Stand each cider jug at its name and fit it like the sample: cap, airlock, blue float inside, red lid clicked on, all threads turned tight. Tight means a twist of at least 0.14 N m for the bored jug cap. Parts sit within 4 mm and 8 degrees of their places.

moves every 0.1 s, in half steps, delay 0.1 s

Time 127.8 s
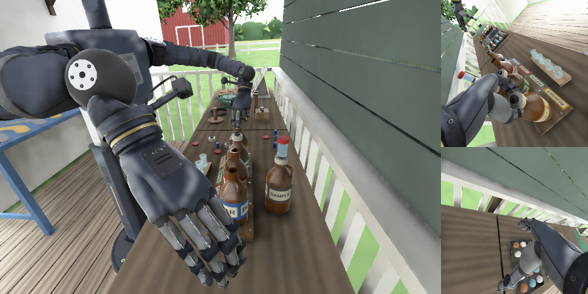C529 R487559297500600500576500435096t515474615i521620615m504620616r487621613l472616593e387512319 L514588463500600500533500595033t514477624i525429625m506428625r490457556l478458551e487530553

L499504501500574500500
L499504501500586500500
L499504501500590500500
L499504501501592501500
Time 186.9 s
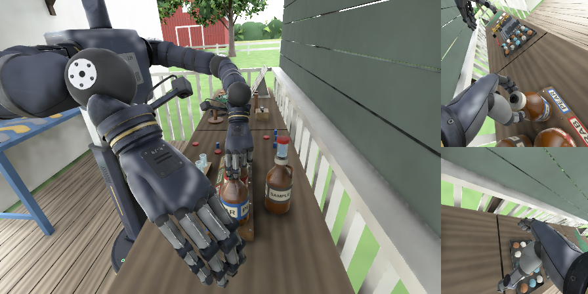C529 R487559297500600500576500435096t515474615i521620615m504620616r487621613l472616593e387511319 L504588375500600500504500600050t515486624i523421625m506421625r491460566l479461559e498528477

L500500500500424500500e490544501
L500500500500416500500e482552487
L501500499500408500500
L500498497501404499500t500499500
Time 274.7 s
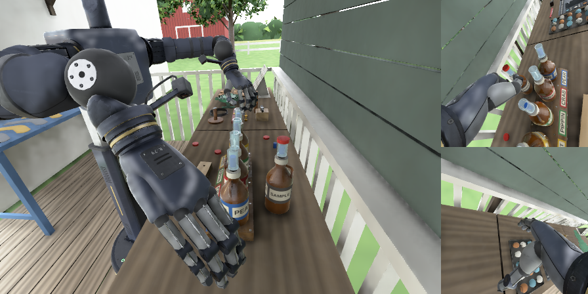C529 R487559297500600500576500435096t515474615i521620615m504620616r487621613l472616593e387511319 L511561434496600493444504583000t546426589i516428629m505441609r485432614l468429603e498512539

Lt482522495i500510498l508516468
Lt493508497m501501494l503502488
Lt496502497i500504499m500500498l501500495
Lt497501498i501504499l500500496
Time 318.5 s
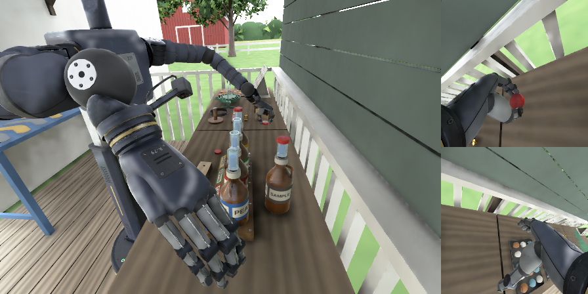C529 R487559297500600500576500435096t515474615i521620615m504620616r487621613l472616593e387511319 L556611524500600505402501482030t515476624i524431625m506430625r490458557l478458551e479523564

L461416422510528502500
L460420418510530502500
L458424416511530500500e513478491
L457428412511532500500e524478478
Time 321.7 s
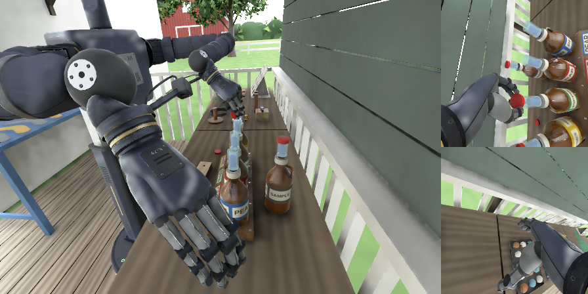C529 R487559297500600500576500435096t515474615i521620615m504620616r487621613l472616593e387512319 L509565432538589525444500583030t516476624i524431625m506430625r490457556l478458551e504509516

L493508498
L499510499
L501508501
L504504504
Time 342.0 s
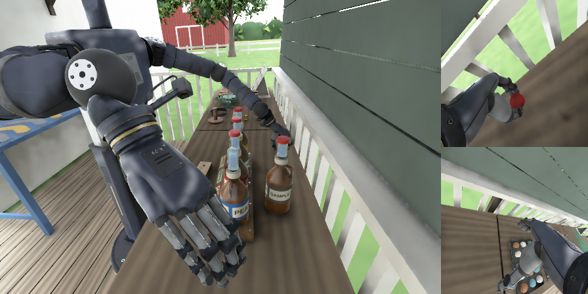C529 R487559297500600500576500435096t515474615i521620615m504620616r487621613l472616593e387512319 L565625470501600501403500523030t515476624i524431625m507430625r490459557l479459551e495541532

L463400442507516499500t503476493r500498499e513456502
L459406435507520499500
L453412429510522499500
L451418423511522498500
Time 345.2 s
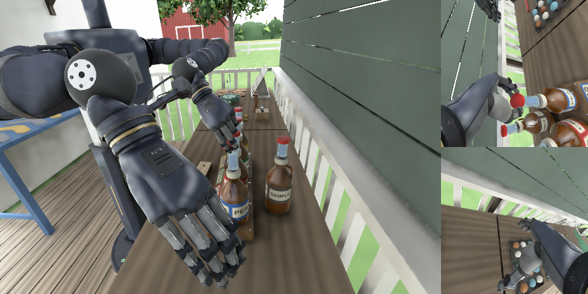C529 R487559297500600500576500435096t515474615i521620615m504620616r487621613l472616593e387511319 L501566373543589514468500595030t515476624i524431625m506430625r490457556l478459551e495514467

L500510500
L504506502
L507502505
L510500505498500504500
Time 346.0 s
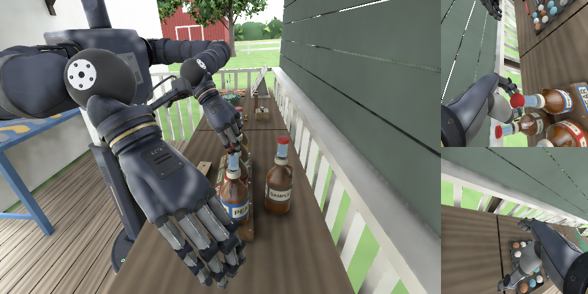C529 R487559297500600500576500435096t515474615i521620615m504620616r487621613l472616593e387511319 L503568374534593511468500595030t515476624i524431625m506430625r490457556l478459551e497515470

L508502503490500528500
L508502503490500528500
L508502503492500527500
L506502503492500527500
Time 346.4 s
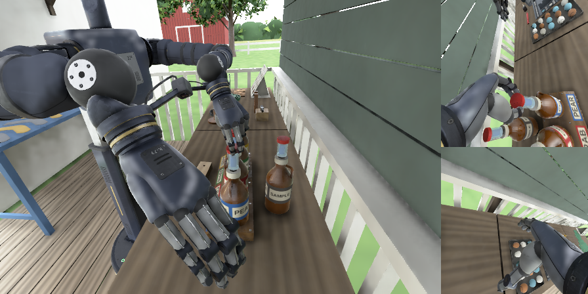C529 R487559297500600500576500435096t515474615i521620615m504620616r487621613l472616593e387511319 L504568374513599505468500595030t515476624i524431625m506430625r490457556l478459551e499519475

L504502502492500524500
L500504500495500513500
L497506500
hold
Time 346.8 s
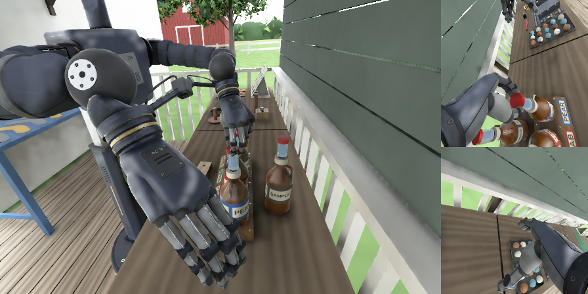C529 R487559297500600500576500435096t515474615i521620615m504620616r487621613l472616593e387511319 L504569374500600500468500595030t515475624i524431625m506430625r490457556l478459551e499523478

L500500500500500500500
L500500500
Lt501476493
hold
Lt501479494m500510497
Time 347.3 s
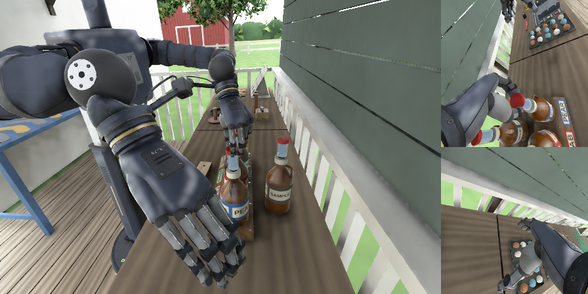C529 R487559297500600500576500435096t515474615i521620615m504620616r487621613l472616593e387511319 L504570374500600500468500595030t515475624i524431625m506430625r490457556l478459551e499523478

Lt501490498i499505499m500505499
Lt501500500i500499500m500500499
Lt501502500i500498500m500499500
Lt501503500i500497500m500497500
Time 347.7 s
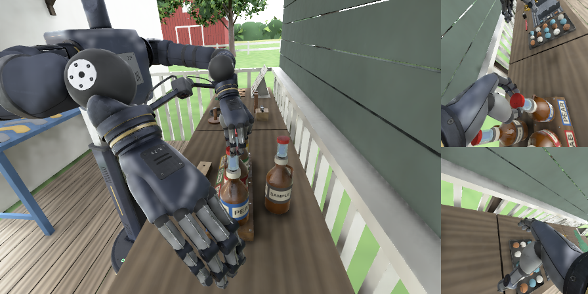C529 R487559297500600500576500435096t515474615i521620615m504620616r487621613l472616593e387511319 L504570374500600500468500595031t515477624i524430625m506430626r490457556l478459551e499523478

Lt500503500i500496500m500496500
Lt500505500i500495500m500495500r500501502l500501502
Lt500504500i500497500r500502506l500502505
Lr500501504l500501504
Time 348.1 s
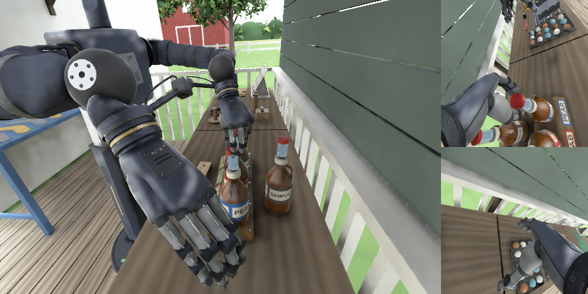C529 R487559297500600500576500435096t515474615i521620615m504620616r487621613l472616593e387511319 L504570374500600500468500595040t515480624i524425625m506425625r490457556l478459551e499523478

Lr500503504
Lt500501500i499499500m500499500r500502504l500500502
L500486500
L500470500
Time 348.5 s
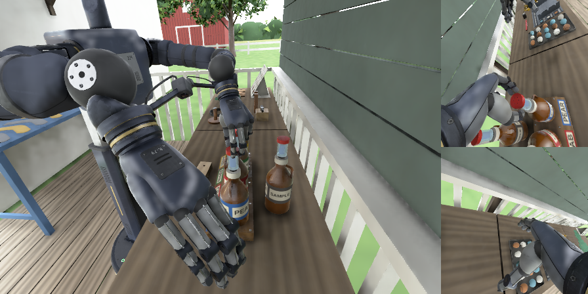C529 R487559297500600500576500435096t515474615i521620615m504620616r487621613l472616593e387511319 L504570374500600500468500595044t515483624i524424625m506423625r490461562l478460556e499523478

L499462501r500500502l501500502
L499462501
L500474500r500499501
L500490500r500499501l500500501
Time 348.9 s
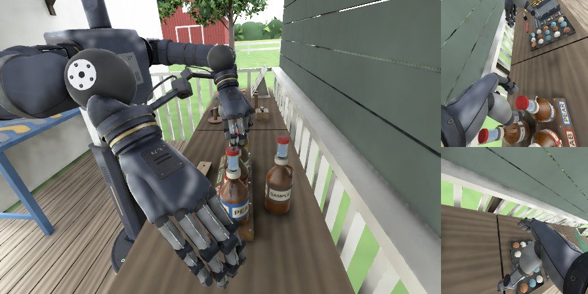C529 R487559297500600500576500435096t515474615i521620615m504620616r487621613l472616593e387511319 L503562374500600500468500595045t515483624i523423625m506423625r490461565l479460558e500520478

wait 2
Ll500501501
hold
Lt508496501i501493500m500498500
Lt534479497i501480499m500488502r500502508l501500503
Lt551457483i503451486m500455498r498487538l499497521
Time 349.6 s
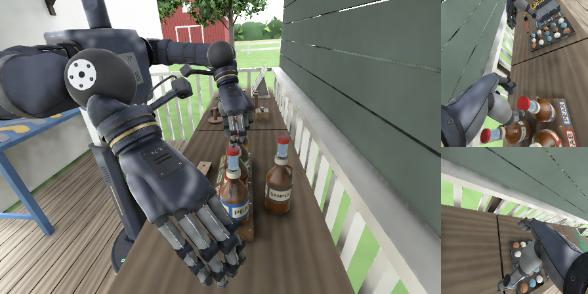C529 R487559297500600500576500435096t515474615i521620615m504620616r487621613l472616593e387511319 L503561374500600500468500595046t517483624i524422625m506422626r490460566l478461560e500519477

Lt544440465i502445476m499436484r493442553l491469543
Lt512435455i501462478m498447480r493399523l480427529
Lt490452464i500483486m498474484l483424505
Lt489476481i500496495m499492493l488451485
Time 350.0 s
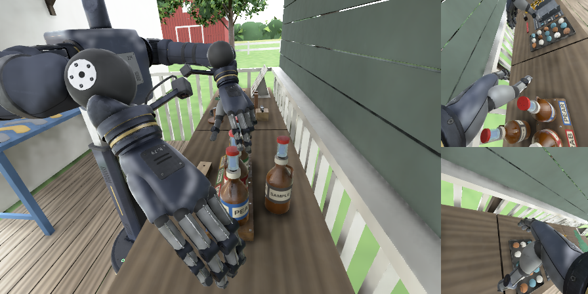C529 R487559297500600500576500435096t515474615i521620615m504620616r487621613l472616593e387511319 L503561374500600500468500595045t573423593i526364605m505360614r484405622l471430604e500519477

Lt493494496i498504504m500501500l498484489
Lt496509508i492529521m499530516r501513508l500501500
Lt490523513i491563527m500575511r503554517l503525513
Lt481536511i494579517m502595474r506590490l512565505
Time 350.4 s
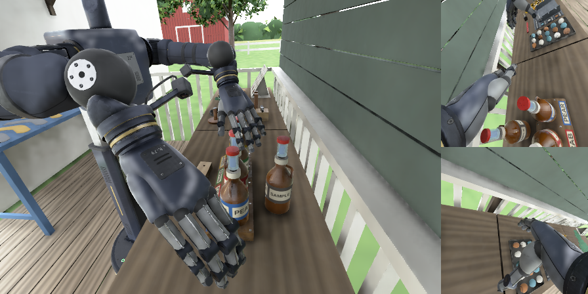C529 R487559297500600500576500435096t515474615i521620615m504620616r487621613l472616593e387511319 L503561374500600500468500595021t559400578i523368609m504361614r483364606l460382590e500519477

Lt470544499i499562503m502569454r506578457l516573474
Lt473535493i501533496m502527460r507542452l512550458
Lt482522495i500511497m501505484r502509470l507516469
Lt492507497i500504499m501501494l503501489
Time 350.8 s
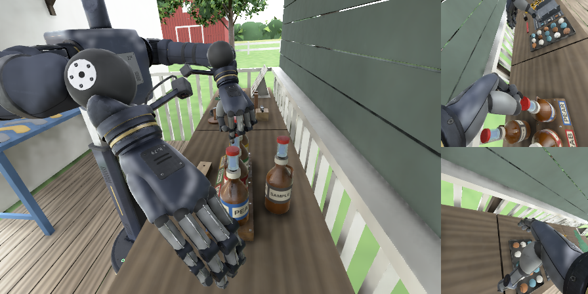C529 R487559297500600500576500435096t515474615i521620615m504620616r487621613l472616593e387511319 L503561374500600500468500595000t531446584i517448626m506456582r490459578l475461574e500519477

Lt498502498m500500496r500500495l501500495
L501494501494500500500t499501499l501499496e504496510
L501488501489500500500t499501499m500500498e506498519
L501492504480500499500e509512530
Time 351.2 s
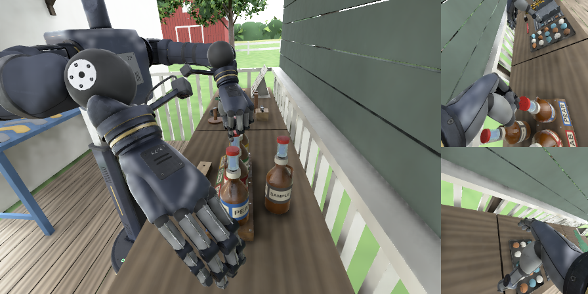C529 R487559297500600500576500435096t515474615i521620615m504620616r487621613l472616593e387511319 L504561374500600498468502595000t523455581i517452625m506456575r490460567l478462560e500519478

L501502504472500499500t498500499
L501514507469502499500
L501526510469502499500t499500500
L498532510475502499500
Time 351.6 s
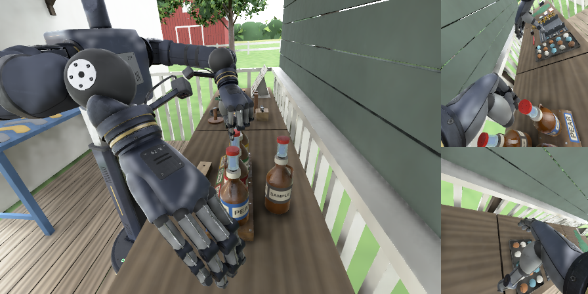C529 R487559297500600500576500435096t515474615i521620615m504620616r487621613l472616593e387511319 L504561374501598480469520593000t521456580i517452625m506457574r490460566l478461560e502524487

L497532508483502499500
L498524504492500500500
L500516503497500500500
L500512500
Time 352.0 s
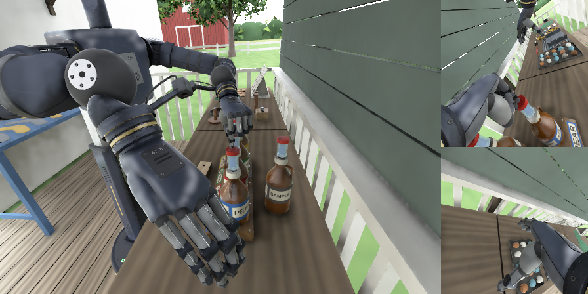C529 R487559297500600500576500435096t515474615i521620615m504620616r487621613l472616593e387511319 L504567375501594466470532590000t521456580i517452625m506457574r490460566l478461560e501534494

L500514500500500500500
L500518500
L501522501
L500528500
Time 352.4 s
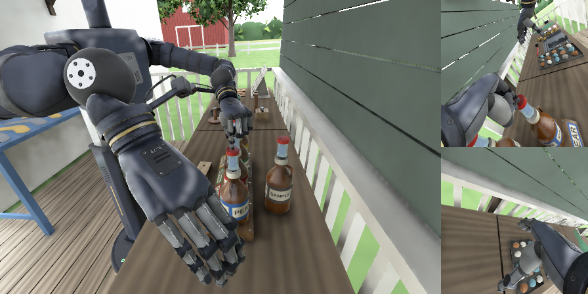C529 R487559298500600500576500435096t515474615i521620615m504620616r487621613l472616593e387511319 L504568375502594465470534589000t521456580i517452625m506457574r490460566l478461560e501535494

L501532499
L501532499
L501534499
L501534499
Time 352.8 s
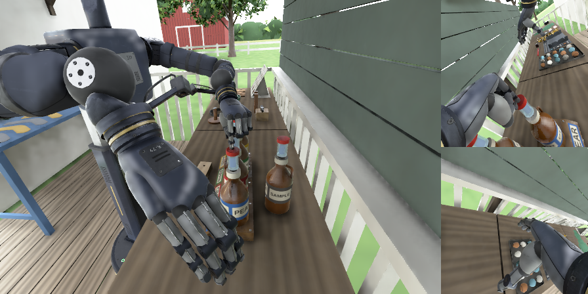C529 R486559298500600500576500435096t515474615i521620615m504620616r487621613l472616593e387511319 L504568376502593464470535589000t521456580i517452625m506457574r490460566l478461560e500536494

Li500501500
L501528499
L501522499
L501514499i500502499
L501506499
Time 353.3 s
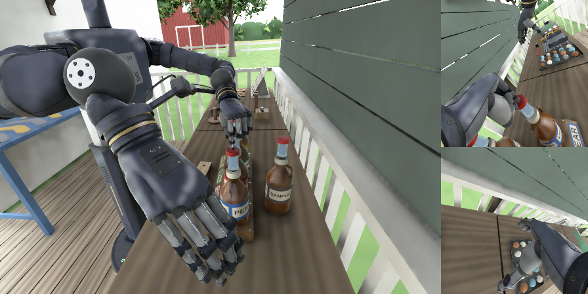C529 R487559298500600500576500435096t515474615i521620615m504620616r487621613l472616593e387511319 L504568376502593464470535589000t521456580i517451625m506457574r490460566l478461560e501536495

L501500499i500503499
L500494500i500500501
Li500501500
hold
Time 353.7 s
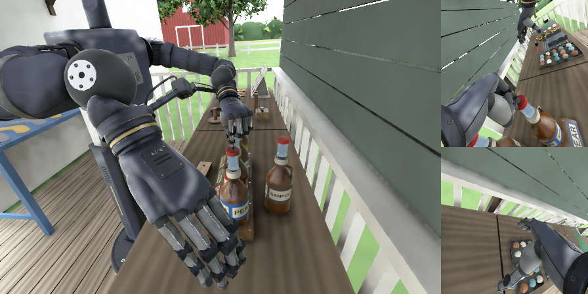C529 R487559297500600500576500435096t515474615i521620615m504620616r487621613l472616593e387511319 L504567375501594466470533589000t521456580i517452625m506457574r490460566l478461560e501535494

L499498501i500499500
L500498500i500499500
hold
L500488503500502500500
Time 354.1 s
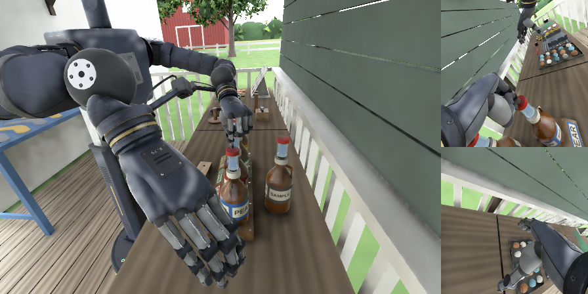C529 R487559297500600500576500435096t515474615i521620615m504620616r487621613l472616593e387511319 L504567375501594466470533590000t521456580i518454624m506457574r490460566l478461560e501534494

L500474508i500498501e508476509
L504470528500510500500
L508476556500520500500
L512488578500526500500
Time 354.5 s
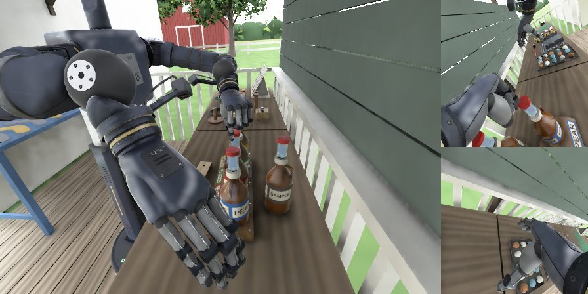C529 R487559297500600500576500435096t515474615i521620615m504620616r487621613l472616593e387512319 L504562380500594466475533591000t521456580i518453624m506457574r490460566l478461560e502530497

L513498588499532501500
L512512584499530501500
L510524573500524500500
L505528553501518501500
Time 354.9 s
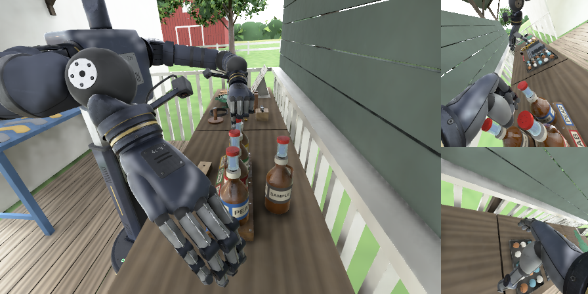C529 R487559298500600500576500435096t515474615i521620615m504620616r487621613l472616593e387512319 L507563398493594466495534594000t521456580i518452625m506457574r490460566l478461560e503528514

L504524534501512501500
L503518519
L501514507500502500500
L500512500
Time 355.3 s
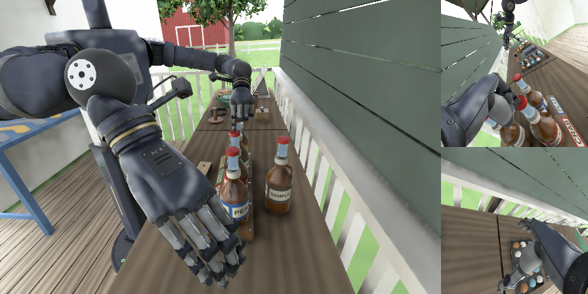C529 R487559297500600500576500435096t515474615i521620615m504620616r487621613l472616593e387512319 L507567405490594467502533594000t521456580i518452625m506457574r490460566l478461560e501532521

L500512500
L500518500i499500500
L500522500
L500528500
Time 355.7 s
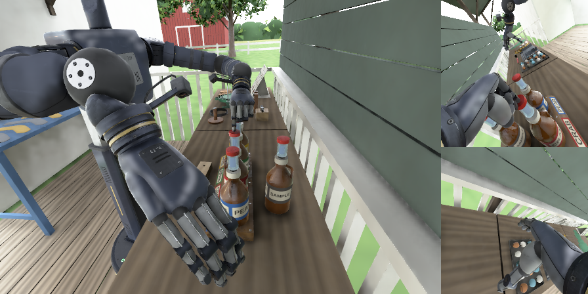C529 R487559298500600500576500435096t515474615i521620615m504620616r487621613l472616593e387512319 L507568405490593466502535594000t521456580i517452624m506457574r490460566l478461560e500533521

L501532499
L503532500
L501534501
L501534499i500499500
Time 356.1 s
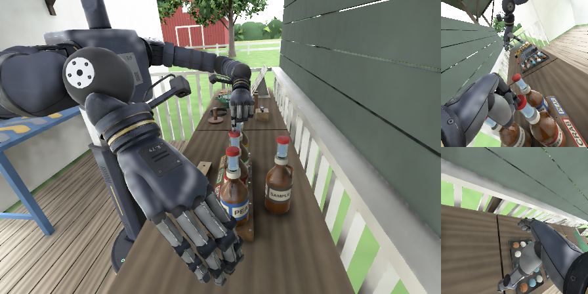C529 R486559298501600500576500435096t515474615i521620615m504620616r487621613l472616593e387512319 L507568405490593465502535593000t521456580i517452624m506457574r490460566l478461560e500534521

L501534499
L501528499
L500520500i499498501
L500514500
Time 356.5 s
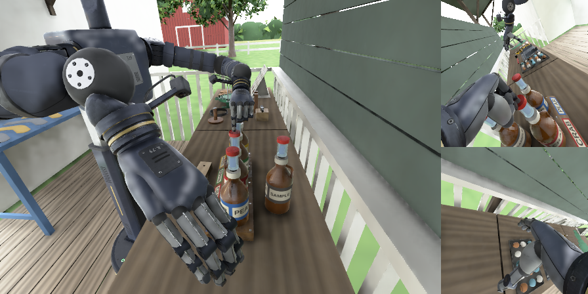C529 R486559298500600500576500435096t515474615i521620615m504620616r487621613l472616593e387512319 L507568405490593465502535594000t521456580i517453624m506457574r490460566l478461560e500534521

L501506501
L500500500e503488497
L501494499
L501492499
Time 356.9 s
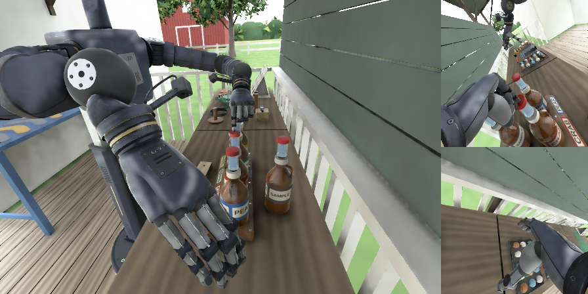C529 R487559297500600500576500435096t515474615i521620615m504620616r487621613l472616593e387512319 L507568405490594467502533594000t521456580i517452625m506457574r490460566l478461560e501532521

hold
Li500501500
Li500501500
Li500499500
L500488503500502500500i500499500
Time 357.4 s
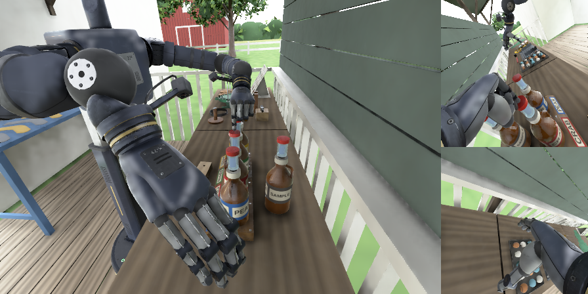C529 R487559297500600500576500435096t515474615i521620615m504620616r487621613l472616593e387511319 L507567405490594467502533594000t521456580i517453624m506457574r490460566l478461560e501531521

L500474508500504500500
L503472524500512500500i500498501
L508478541500522500500i500498501
L511488553500528500500
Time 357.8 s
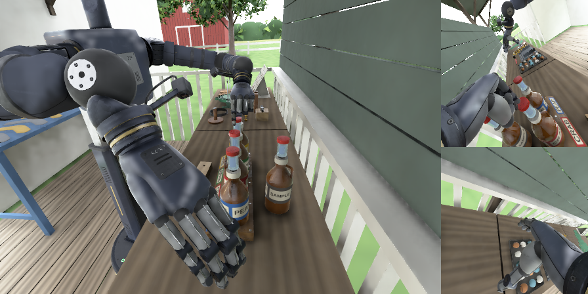C529 R487559297500600500576500435096t515474615i521620615m504620616r487621613l472616593e387511319 L508563407488594468507533594000t521456580i518454624m506457574r490460566l478461560e501530523

L509494560500532500500
L509500563501534501500
L509504560500534500500
L509514557500532500500e497504508
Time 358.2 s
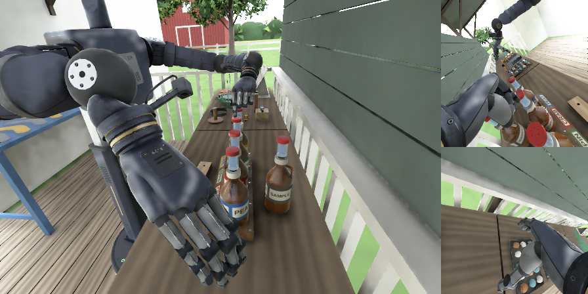C529 R487559297500600500576500435096t515474615i521620615m504620616r487621613l472616593e387511319 L509561420481594471528533590000t521456580i518452625m506457574r490460566l478461560e499533527

L512524554501528501500e497502508
L511526544503522500500
L507524531501516499500
L502518517500508500500
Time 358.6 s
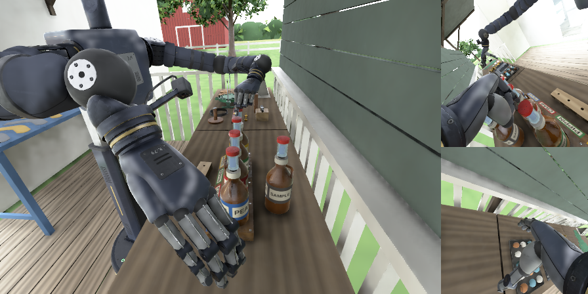C529 R487559297500600500576500435096t515474615i521620615m504620616r487621613l472616593e387512319 L512565432475594476546533582000t521456580i518452625m506457574r490460566l478461560e498534529

L500514506
L500512500
L500514500
L500518500i499500500
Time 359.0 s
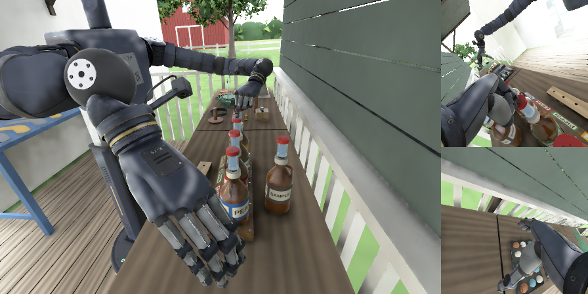C529 R487559297500600500576500435096t515474615i521620615m504620616r487621613l472616593e387512319 L512568434475594476549534580000t521456580i518452625m506457574r490460566l478461560e498535529

L500522500
L500526500
L500530500
L500532500
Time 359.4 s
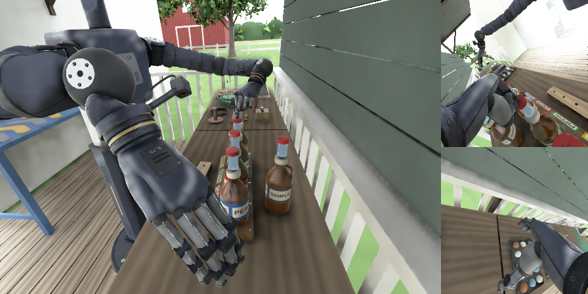C529 R487559297500600500576500435096t515474615i521620615m504620616r487621613l472616593e387512319 L512568434475594476549534580000t521456580i517451625m506457574r490460566l478461560e497536529

L501534499
Li500502499
hold
L501530499
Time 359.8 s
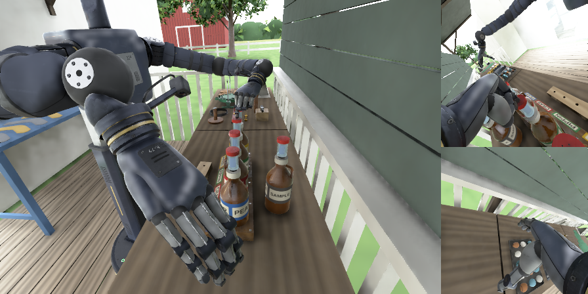C529 R486559298501600500576500435096t515474615i521620615m504620616r487621613l472616593e387512319 L512568434474593475549535580000t521456580i517451625m506457574r490460566l478461560e497536529

L500524500i500501500
L500516500i499500500
L500508500i500501500
L500500500i500503499
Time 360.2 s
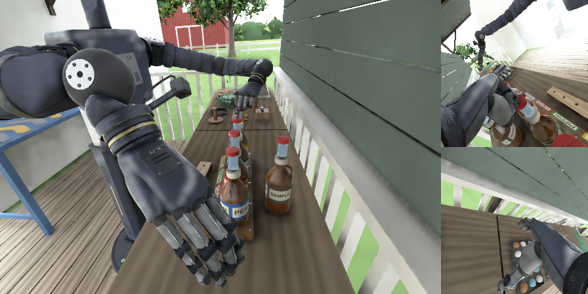C529 R487559297500600500576500435096t515474615i521620615m504620616r487621613l472616593e387512319 L512568434474594476549534580000t521456580i517451625m506457574r490460566l478461560e497536529

L500494500
L499492499i500503499
Li500501500
Li500499500
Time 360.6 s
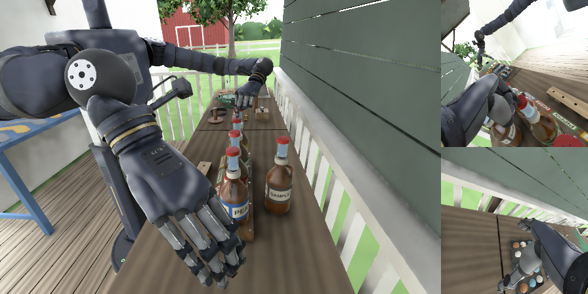C529 R487559297500600500576500435096t515474615i521620615m504620616r487621613l472616593e387512319 L512567434474594477549533580000t521456580i517454624m506457574r490460566l478461560e498535529

hold
hold
L501486504
L502472514500502500500
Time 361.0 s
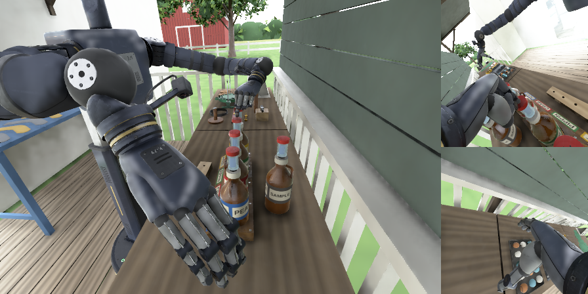C529 R487559297500600500576500435096t515474615i521620615m504620616r487621613l472616593e387512319 L512567434475594477549533581000t521456580i518455624m506457574r490460566l478461560e498535529

L504470537500508500500
L506478563500512500500e493480534
L509492584500514500500
L510504591500516500500
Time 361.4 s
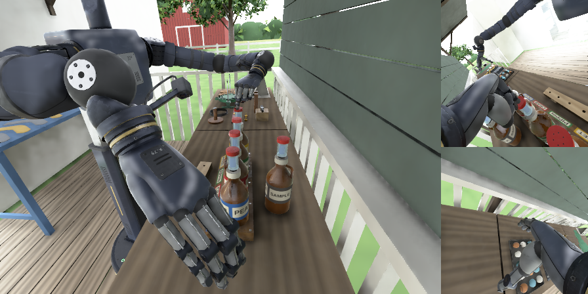C529 R487559297500600500576500435096t515474615i521620615m504620616r487621613l472616593e387512319 L513561442474594478553533578000t521456580i518455624m506457574r490460566l478461560e497532533

L509516581500514500500
L510526567501512501500
L509526546501508501500
L506522527
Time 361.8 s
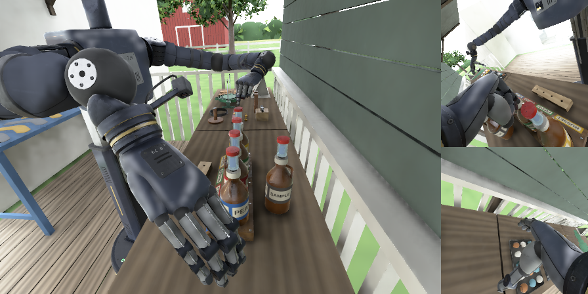C529 R487559297500600500576500435096t515474615i521620615m504620616r487621613l472616593e387512319 L515564460472594481561533572000t521456580i518455624m506457574r490460566l478461560e494532541

L504516513501502499500
L501512504
L499512499
L499514499
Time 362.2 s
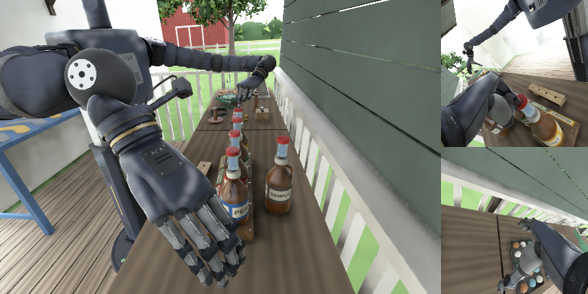C529 R487559297500600500576500435096t515474615i521620615m504620616r487621613l472616593e387512319 L516568464471594482563533571000t521456580i518455624m506457574r490460566l478461560e493533542

L500520500
L500524500
L499526501i499497501
L500530500e499502501
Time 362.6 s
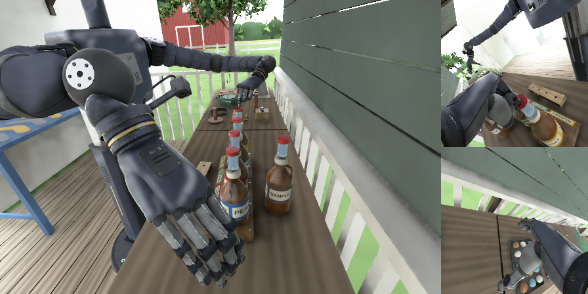C529 R486559297500600500576500435096t515474615i521620615m504620616r487621613l472616593e387511319 L516568464472594481563533571000t521456580i518455623m506457574r490460566l478461560e493534542

L500532500i499496501
L500534500
Li499496502
Li499493502
